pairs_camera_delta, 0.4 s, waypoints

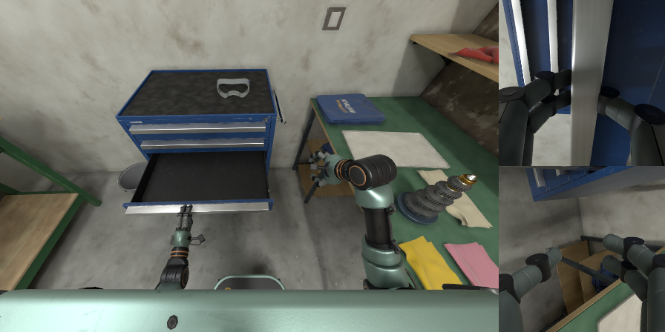R 238 8 610, -16 -2 99, 7 -100 -1, 40, tips 0 -29 145, 12 28 147, -12 28 147. L -252 181 690, -3 -80 60, 1 60 80, 7, tips 0 10 144, 12 -14 145, -12 -14 146. Base. Head 0 52. Camera 1386, 0 -62 -78

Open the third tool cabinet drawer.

R: position x=+0 y=+0 z=+0 grip=+1 thumb thumb_x=+0 thumb_y=+0 thumb_z=+0 index index_x=+0 index_y=+0 index_z=+0 middle middle_x=+0 middle_y=+0 middle_z=+0 | L: position x=+1 y=+10 z=-5 rotation rx=-1.8 ry=-0.4 rz=+0.1 grip=-7 thumb thumb_x=+0 thumb_y=-24 thumb_z=-14 index index_x=+0 index_y=+22 index_z=-10 middle middle_x=+0 middle_y=+24 middle_z=-12 | base forward=+0 left=+0 turn_left=+0.1
